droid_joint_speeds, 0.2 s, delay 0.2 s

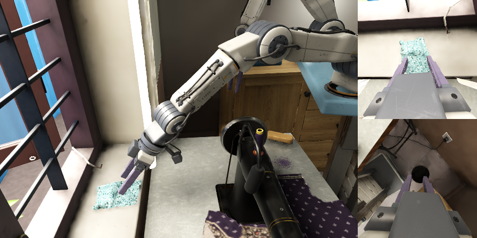R joints -12 30 129 26 16 -67, 632 -83 881, 10 14 -99, 81 -59 0, 31. L joints 32 70 58 26 19 -36, 901 531 844, 56 18 -81, 31 -95 0, 52. Torso joints 711. Camera 607 1004 1349, 22 -84 -50, -97 -23 -4

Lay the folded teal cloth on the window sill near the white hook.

[0.00, 0.00, 0.00, 0.00, 0.00, 0.00, 0.61, 0.03, -0.37, 0.33, -0.26, 0.24, 0.21, 0.20, 0.000]
